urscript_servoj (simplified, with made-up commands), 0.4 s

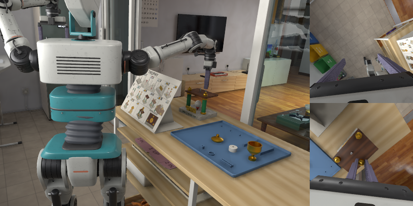R joints -50 119 17 42 -50 82 -99, 422 -687 174, 0 0 -100, 91 -41 0, 24. L joints 141 31 -123 77 -49 99 -144, 476 223 382, 0 0 -100, 0 -100 0, 128. Torso joints 390. Base. Camera -1092 -178 567, 94 -12 -32, -11 -99 5
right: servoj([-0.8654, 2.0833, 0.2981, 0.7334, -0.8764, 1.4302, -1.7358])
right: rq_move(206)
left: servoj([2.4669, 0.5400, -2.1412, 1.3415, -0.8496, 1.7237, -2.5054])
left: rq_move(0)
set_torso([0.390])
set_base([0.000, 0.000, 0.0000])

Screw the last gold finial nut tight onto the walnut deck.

right: servoj([-0.8725, 2.0751, 0.2955, 0.7521, -0.8772, 1.4085, -1.7278])
right: rq_move(221)
set_base([0.000, 0.000, 0.0003])
